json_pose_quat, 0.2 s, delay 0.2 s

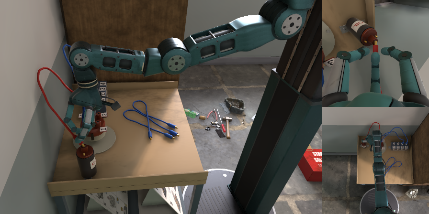R 716 37 146, 39 55 -74, 57 48 66, 26, tips 0 -25 152, 22 13 153, 12 -7 130. Base. Camera 659 632 705, -26 -74 -62, -96 29 5
{"arm": {"position": [0.716, 0.037, 0.146], "rotation": [0.079, 0.366, 0.857, 0.353], "gripper": 0.026, "thumb": [0.000, -0.025, 0.152], "index": [0.022, 0.013, 0.153], "middle": [0.012, -0.007, 0.130]}, "base": [0.000, 0.000, 0.000]}

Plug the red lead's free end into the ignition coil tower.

{"arm": {"position": [0.717, 0.038, 0.145], "middle": [0.011, -0.007, 0.130]}}
